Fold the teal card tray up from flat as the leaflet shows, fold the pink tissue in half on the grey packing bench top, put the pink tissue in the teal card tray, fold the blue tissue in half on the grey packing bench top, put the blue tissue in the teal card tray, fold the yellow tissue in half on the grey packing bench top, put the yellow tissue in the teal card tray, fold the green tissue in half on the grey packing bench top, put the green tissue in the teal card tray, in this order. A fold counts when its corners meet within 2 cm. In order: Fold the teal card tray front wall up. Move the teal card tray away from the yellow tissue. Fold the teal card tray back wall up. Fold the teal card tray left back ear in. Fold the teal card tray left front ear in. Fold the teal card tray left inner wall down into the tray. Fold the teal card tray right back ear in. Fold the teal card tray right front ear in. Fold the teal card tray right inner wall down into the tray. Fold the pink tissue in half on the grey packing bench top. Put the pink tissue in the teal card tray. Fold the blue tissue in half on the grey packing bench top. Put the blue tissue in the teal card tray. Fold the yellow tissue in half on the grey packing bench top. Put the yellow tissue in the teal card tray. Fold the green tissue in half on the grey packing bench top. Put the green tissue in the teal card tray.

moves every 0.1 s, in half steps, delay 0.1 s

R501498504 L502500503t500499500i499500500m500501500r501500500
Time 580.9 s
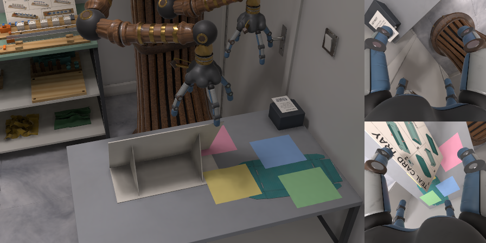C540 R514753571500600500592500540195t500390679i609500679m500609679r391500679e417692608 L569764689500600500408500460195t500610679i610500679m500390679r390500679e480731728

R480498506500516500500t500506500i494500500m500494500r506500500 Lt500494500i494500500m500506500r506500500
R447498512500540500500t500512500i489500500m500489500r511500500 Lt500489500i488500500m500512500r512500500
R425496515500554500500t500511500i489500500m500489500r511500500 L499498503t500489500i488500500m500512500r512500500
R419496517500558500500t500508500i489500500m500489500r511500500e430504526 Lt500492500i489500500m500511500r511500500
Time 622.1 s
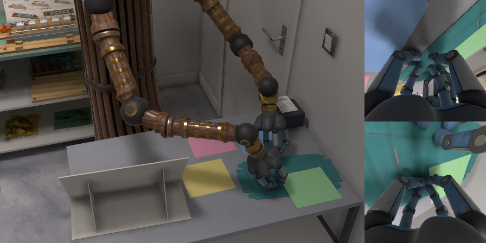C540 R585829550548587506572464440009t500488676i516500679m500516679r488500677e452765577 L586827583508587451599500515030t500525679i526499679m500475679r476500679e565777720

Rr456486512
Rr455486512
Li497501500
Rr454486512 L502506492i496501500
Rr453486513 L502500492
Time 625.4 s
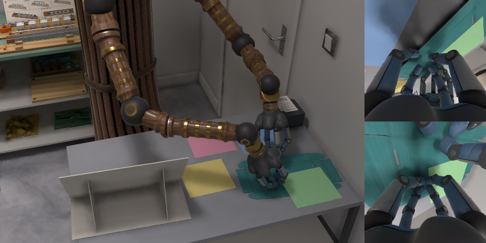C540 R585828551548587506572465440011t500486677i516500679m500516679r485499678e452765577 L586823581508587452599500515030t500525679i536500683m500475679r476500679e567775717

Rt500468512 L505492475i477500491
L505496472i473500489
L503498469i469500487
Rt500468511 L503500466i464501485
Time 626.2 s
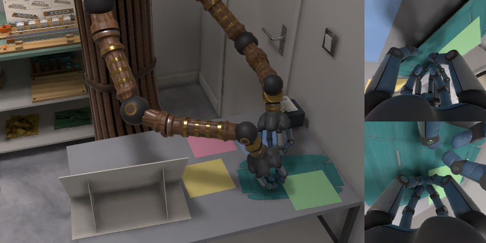C540 R585828550548588505572464441013t500484678i516500679m500516679r481502679e452765577 L587820577507589454599500515030t500525679i541503683m500475679r476500679e569769710

R494552512t500473510r459484510 L507498534i475497485
Rr460483510 L511506555i512500508
R492548510t500474509r461483510 L513524551i524501515e492526552
Rt500475509r462482510 L517536532i524501513
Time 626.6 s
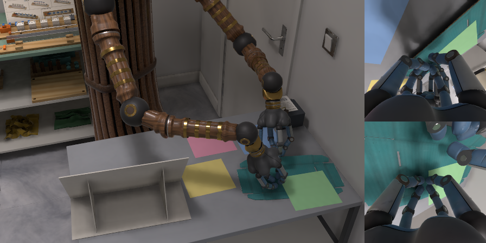C540 R585828550548588506572465440013t500483679i516500679m500516679r480503680e452765577 L589820582508587451599500515030t500524679i500499665m500475679r476500679e567774718

Rr463481509 L518532509i514500506
Rt500476509r464481509 L516520491
Rt500477508r465480509 L514508481
Rr467480509 L512502475
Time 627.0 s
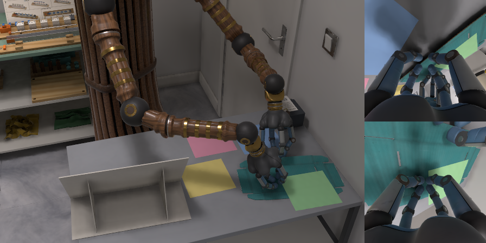C540 R585828550548588506572464440014t500483679i516500679m500516679r480503680e452765577 L592826585507587450599500515029t500525679i524500678m502476678r476500679e567776721

Rt500478508r468479509 L509498477
Rt500479508r469479509 L505488482
Rt500480508 L503484483
Rr470478508 L502482482497500499500
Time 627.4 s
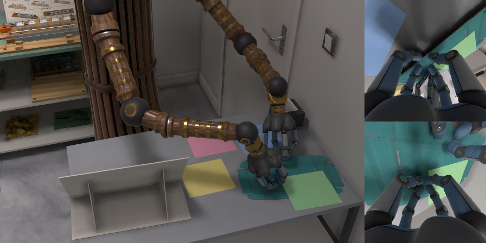C540 R585828550548588505572464440014t500483679i516500679m500516679r480502680e452765577 L594826581508587451599500515030t500525679i525500679m500476679r476500679e569773717

Rt500481508r471478508 L504486481494500499500i498501500
Rt500482508r472477508 L505490479490500500500
Rr473477508 L504496478486500497500
Rt500483507r474476508 L504500478486500497500i496501499
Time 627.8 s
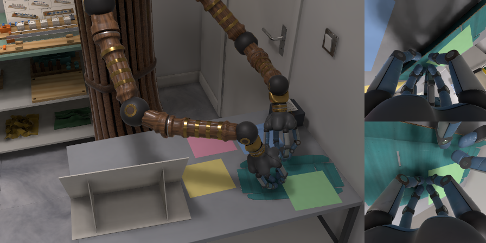C540 R585828550548588505572464440014t500483679i516500679m500516679r480502680e452765577 L595822577508585447599500515030t500525679i528500680m500475679r476500679e569772715

Rr475476507 L504504481486500497500i495501499
Rr475475507 L504508481484500499500
Rt500484507r476475507 L504510481486500497500i495501498
Rr477475507 L504510481
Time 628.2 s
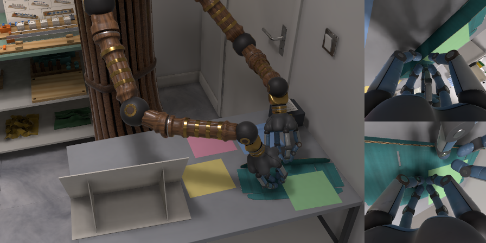C540 R585827550548588505572464440014t500483679i516500679m500516679r480502680e452765577 L595821573509579439599500515030t500525679i526499679m500475679r476500679e567774716

Rt500485506r477474506 L503508483
Rr478474506 L502506489i496502499
Rt500486506r478473506 L501506494
Rr479473506
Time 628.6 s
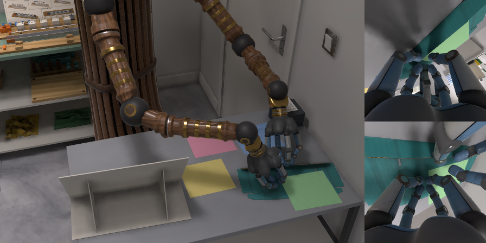C540 R585827550548588505572464440014t500483679i516500679m500516679r481502680e452765577 L596822570509577437599500515030t500525679i524500678m500475679r476500679e566774715

Rt500487505r479473505 Li500501500
Rr480472505
Li501501501
Rt500488506r481471505 L500500500i502501501
Rr481471504 L498494511503500501500
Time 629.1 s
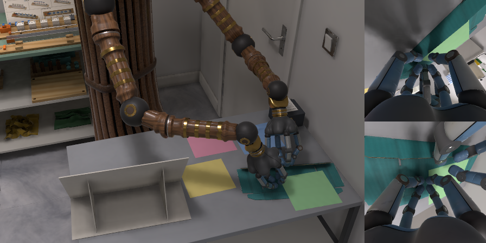C540 R585828550548588505572464440014t500483679i516500679m500516679r482502680e452765577 L596823570510577437599500515030t500525679i522500678m500475679r476500679e566774715

L498490521508500502500i502501501
Rt500488505r481470504 L499484527514500503500i503500502
Rr481471505 L505474528518500502500i504500502
Rt500487506 L508466519519500504500i502499501
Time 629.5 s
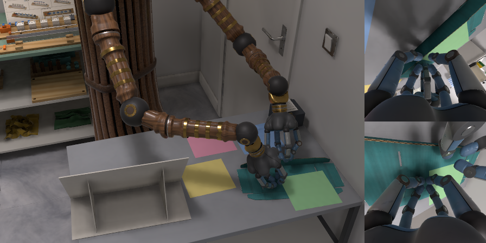C540 R585828550548588506572465440012t500485678i516500679m500516679r484499679e452765577 L595820574509580441599500515030t500525679i524501679m500475679r476500679e568774716

L507468510517500503500i500499500
Rr479474505 L505482504i499499499
L501494502504500502500
Rr478475506
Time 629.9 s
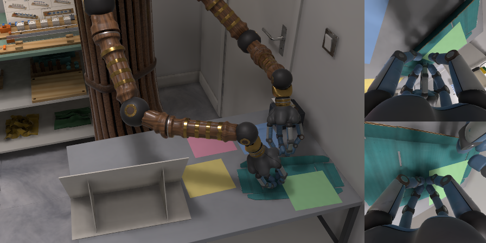C540 R585828550547588506572465440012t500485678i516500679m500516679r485498679e452765577 L597814577508586450599500515030t500525679i525500679m500475679r476500679e572768713

hold
Rr477478507
Rr476478507
R496546512t500486507r476479507 L502504499
Rr475479508
Rr475480508 L502504499
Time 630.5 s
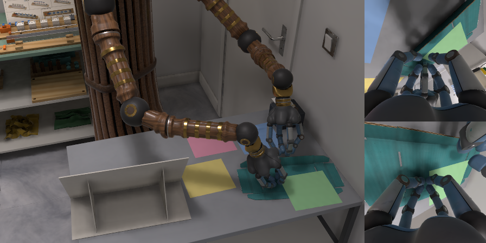C540 R585828550547588506572465440011t500486678i516500679m500516679r486497678e452765577 L597814577507587450599500515030t500525679i524500679m500475679r476500679e572768713

Rr474480508
Rt500485507r474481508
Rr473481508
Rr473482509 L498510504500506500500
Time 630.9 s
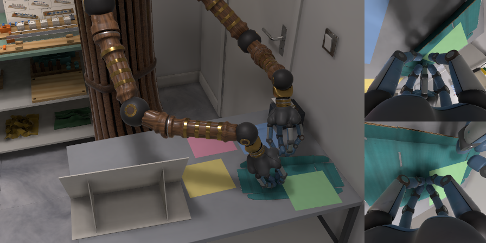C540 R585828550547588506572465440011t500486678i516500679m500516679r486497678e452765577 L597815577507587450599500515030t500525679i524500679m500475679r476500679e572768713

Rt500484507r472483509 L496520508500512500500
L496526508500510500500
Rr472484509 L497530502
Rr471484509 L499528496
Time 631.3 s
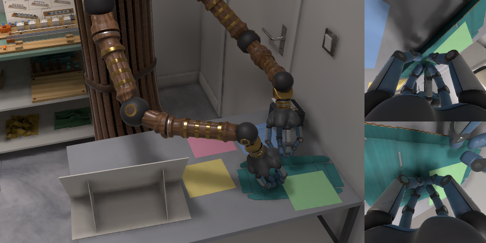C540 R585828550547588506572465440011t500486677i516500679m500516679r486497678e452765577 L596819578504587450600500509030t500525679i524500679m500475679r476500679e572769714

Rt500483508r471485510 L501520487
Rr470485510 L502510479494500499500
Rr470486510 L504500471486500497500
Rr469486510 L504498471484500499500
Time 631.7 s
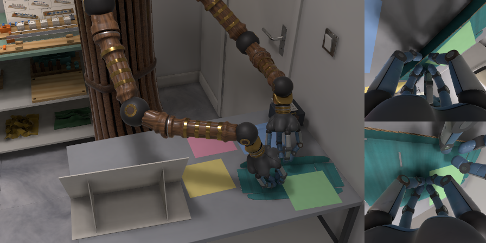C540 R584828550547588506572466440011t500486678i516500679m500516679r486498678e452765577 L596822574505585448600500509030t500525679i525500679m500475679r476500679e571769713

Rt500482508r469487510 L503500476484500499500
Rr468487510 L502504479484500499500
L501506480484500499500i496501499
Rt500481508r467488511 L502508482489500498500i495501498
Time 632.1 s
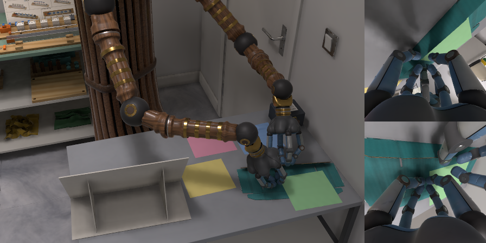C540 R584828550547588506572465440010t500486677i516500679m500516679r486498678e452765577 L597822570505580440600500509030t500525679i528500680m500475679r476500679e569771713

R498546511 L501510484494500499500i496500499
Rr467489511 L500510486
R499548513t500480508r466489511
Rr466490511 L499504498501500502500
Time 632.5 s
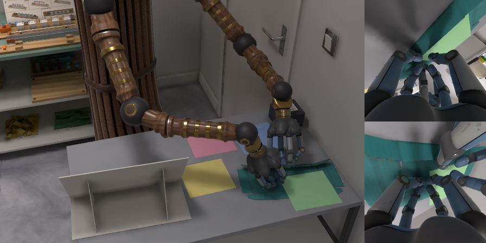C540 R584828550547588506572465440010t500486677i516500679m500516679r486498678e452765577 L597822567506577437600500509030t500525679i523500677m500475679r476500679e568772713

Rr465490511 L498496508506500501500
L499488520510500500500i502500502
Rt500479509r464491512 L502480528516500501500i504500502e523480501
Rr464492512 L507470524518500502500i504500502e530466491
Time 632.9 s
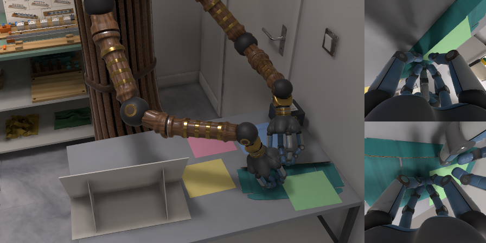C540 R584828550547588506572466440010t500486677i516500679m500516679r486498677e452765577 L597821570505580440600500509030t500525679i521500677m500475679r476500679e569771713

L510464515518500502500i503500502
Rr463492512 L506474505514500503500
Rr463493512 L503490501i500500499
Rt500478509 L500500500
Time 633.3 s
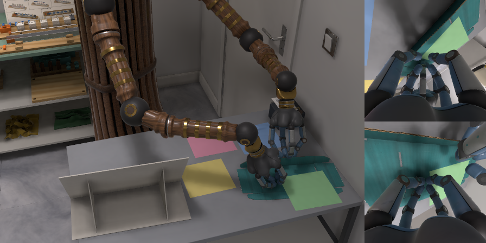C540 R584828550547588506572466440010t500486677i516500679m500516679r486498678e452765577 L598815574504586450600500509030t500525679i526500680m500475679r476500679e574765710

Rr463494512 Li499500499
hold
R498546511r462495512 Lt500502500i501500500m500498500r498500500
R498538511t500477509 Lt500507500i507500500m500492500r492500500
